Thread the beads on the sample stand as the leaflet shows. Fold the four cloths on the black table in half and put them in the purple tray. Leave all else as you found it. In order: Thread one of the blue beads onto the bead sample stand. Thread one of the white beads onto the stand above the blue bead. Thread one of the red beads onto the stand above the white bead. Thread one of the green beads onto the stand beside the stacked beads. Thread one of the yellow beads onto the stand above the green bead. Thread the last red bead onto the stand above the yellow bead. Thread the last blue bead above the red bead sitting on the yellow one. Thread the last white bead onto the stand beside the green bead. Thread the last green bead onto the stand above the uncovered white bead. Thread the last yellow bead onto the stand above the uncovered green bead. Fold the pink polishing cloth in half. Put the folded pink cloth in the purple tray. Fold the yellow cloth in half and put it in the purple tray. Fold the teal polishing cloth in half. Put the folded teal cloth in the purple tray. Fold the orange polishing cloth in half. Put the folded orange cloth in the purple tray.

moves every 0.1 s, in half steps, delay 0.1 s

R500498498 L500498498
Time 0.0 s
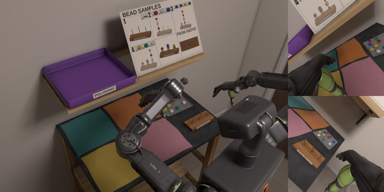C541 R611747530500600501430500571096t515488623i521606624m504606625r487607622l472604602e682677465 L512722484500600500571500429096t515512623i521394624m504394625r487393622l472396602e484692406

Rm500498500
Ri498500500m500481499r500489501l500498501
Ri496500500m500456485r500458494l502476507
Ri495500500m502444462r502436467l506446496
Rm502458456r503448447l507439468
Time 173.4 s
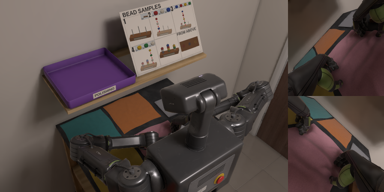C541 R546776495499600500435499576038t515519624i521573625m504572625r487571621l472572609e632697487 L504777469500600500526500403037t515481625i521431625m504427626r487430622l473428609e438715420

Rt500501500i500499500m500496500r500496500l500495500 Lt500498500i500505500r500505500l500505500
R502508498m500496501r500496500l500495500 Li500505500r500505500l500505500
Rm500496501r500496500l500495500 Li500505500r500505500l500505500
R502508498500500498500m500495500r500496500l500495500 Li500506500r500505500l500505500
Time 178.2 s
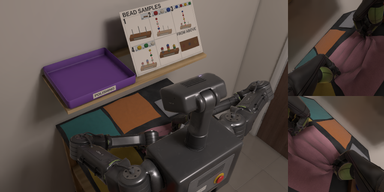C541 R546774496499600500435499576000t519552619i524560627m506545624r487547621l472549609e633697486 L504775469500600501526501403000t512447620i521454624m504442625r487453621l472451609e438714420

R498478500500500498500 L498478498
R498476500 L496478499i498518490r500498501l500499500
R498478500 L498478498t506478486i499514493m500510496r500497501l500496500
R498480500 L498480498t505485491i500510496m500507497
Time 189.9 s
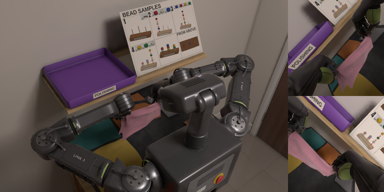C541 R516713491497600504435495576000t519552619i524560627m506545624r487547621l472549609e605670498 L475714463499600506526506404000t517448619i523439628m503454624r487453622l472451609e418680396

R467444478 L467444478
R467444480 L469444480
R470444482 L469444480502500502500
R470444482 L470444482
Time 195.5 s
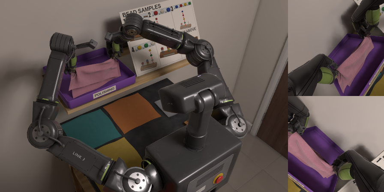C541 R467663505498600503435496576000t519552619i524560627m506545624r487547621l472549609e555646485 L426664477500600504526504403000t517448619i523439628m503454624r487453622l472451609e422663393

R491516516 L493516516498500500500
R491516516498500500500 L491516516
R491516516 L491514518498500500500
R491516516500500498500 L493514516
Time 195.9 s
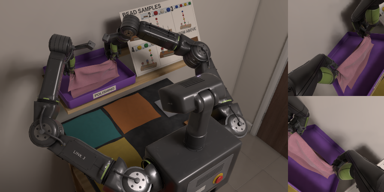C541 R465667509498600502435498576000t519552619i524560627m506545624r487547621l472549609e553649486 L423668481500600503526503403000t517448619i523439628m503454624r487453622l472451609e422665395

R493516516500500498500 L493516516
R493516514 L493518514500500500500
R493518514 L493518514
R495518513 L495516513498500500500
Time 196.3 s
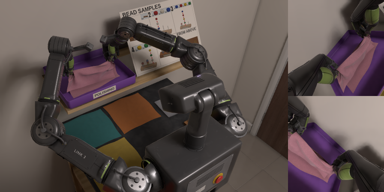C541 R462671512500600501435499576000t519552619i524560627m506545624r487547621l472549609e550651486 L421672485500600502526502403000t517448619i523439628m503454624r487453622l472451609e422666397

R495518513498500500500 L495516513
R495518513 L495518513
R495518513 L493518514
R494518511500500498500e487506496 L493518514498500498500
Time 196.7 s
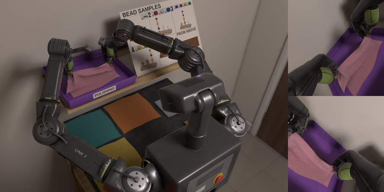C541 R460676516500600500435500576000t519552619i524560627m506545624r487547621l472549609e548654487 L419677488500600501526501403000t517448619i523439628m503454624r487453622l472451609e423668399

R494518511 L495518513
R495516513 L496518513
R495520513498500500500 L494518511498498500500
R494520511 L494518511
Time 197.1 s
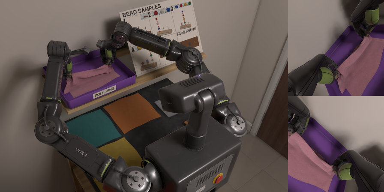C541 R458680519501600500435501576000t519552619i524560627m506545624r487547621l472549609e546656487 L417681491501600499526499403000t517448619i523439628m503454624r487453622l472451609e423670402

R494518511498498498500 L495518513498500500500
R496518511 L496518511
R496516509500500498500 L498516509498500500500
R497510507 L497512507
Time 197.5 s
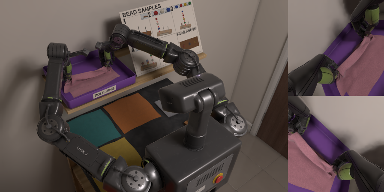C541 R456685522502600498435503576000t519552619i524560627m506545624r487547621l472549609e543659487 L415686494501600498526498403000t517448619i523439628m503454624r487453622l472451609e424671404

R500506502498500500500 L501506504
R502504502 L502502502500500500500
hold
hold
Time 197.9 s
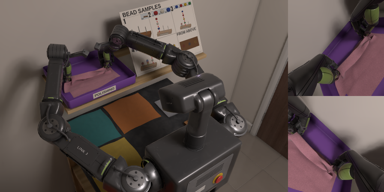C541 R455687522503600497435504576000t519552619i524560627m506545624r487547621l472549609e542660487 L414688495501600497526497404000t517448619i523439628m503454624r487453622l472451609e425672405

R504496497
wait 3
Rt501520487i496475489m499494496r500502501l499502500 Lt503480487i496528488m502505496r500498500l500498500
Rt498502498i497489495m498506500r499512501l498509501 Lt501498498i497513494m501493500r499489501l498491501
Rt496478504i498506498m498521502r500520501l499521501 Lt499522504i498495497m500483501r500479501l499479501
Rt495470505i500510498m498527504r500520501l501521500 Lt498531505i498489498m500478502r499476501l500478500
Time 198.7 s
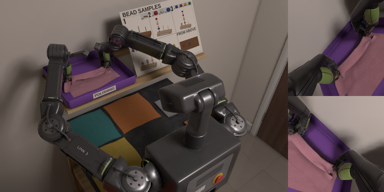C541 R455687522502600497435504576000t520552619i521562627m506545623r487550622l471551610e542660487 L415687495501600497526497404000t517448619i524439627m504453624r487450622l472449609e425672405

Rt494466505i499511498m498524502r501511499l501514499 Lt497536506i498489498m500479502r501485499l501485499
Rt498482502i500508500r501508499l501507499 Lt498519502i499492500m501487501l501492499
Rt500495501m500503499l501504499 Lt499505500m500495500
Ri500500501 Ll501498500
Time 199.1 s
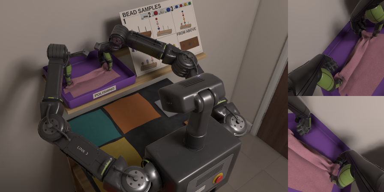C541 R455687522502600497435504576037t514520624i521572625m504572625r487569622l472572610e542660487 L414687495501600497526497404036t515480624i521428625m504430625r487428622l472427609e425672405

R504498499 L502498500t500498500i500501500
R503500504m500499500 L500498502
R499500506t500501500 L499500506
R496500509 L496500511
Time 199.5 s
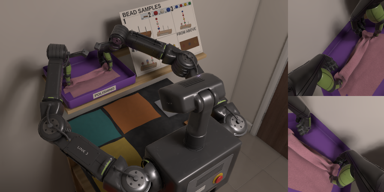C541 R455687523502600497435504576036t515521625i521572626m504572625r488572622l473574609e541660487 L414688495501600497526497404036t515479624i521428625m504428625r488428622l472425609e425672405

R492500512 L495500513e513490514
R491498516502500502500 L493498516e515482513
R493494514505500503500 L493494514504500501500e510478510
R496492511505500505500 L496490511506500501500e508476498
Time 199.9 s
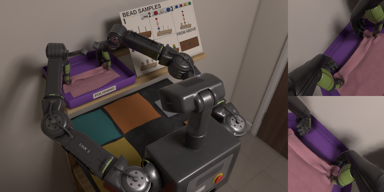C541 R453687526502600498435503576035t515522625i521572626m504572625r488572622l473574609e537661484 L412688498501600497526497404035t515479624i521428625m504428625r488428622l472425609e427670408

R499490506505500505500 L497486505509500502500e503480493
R503486504505500505500 L500482502509500502500
R504482499507500505500 L502482500507500503500
R504478499507500505500 L502480500507500503500
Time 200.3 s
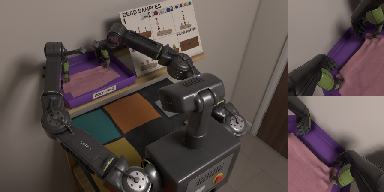C541 R452685528499600501435498576035t515522625i521572626m504572625r488572622l473574609e537661484 L411686500500600502526502403035t515479624i521428625m504428625r488428622l472425609e427666406

R504476499505500505500 L502478500509500502500
R504476499505500507500 L504476499509500502500
R506480499505500505500 L504478497506500501500
R506484499503500504500 L504482497504500501500
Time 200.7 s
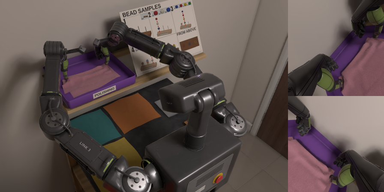C541 R451680528495600506435492575035t515522625i521572626m504572625r488572622l473574609e539659485 L410681501498600508526508404035t515479624i521428625m504428625r488428622l472425609e427665404

R504490499 L504488499
hold
R504498497 L504498499
hold
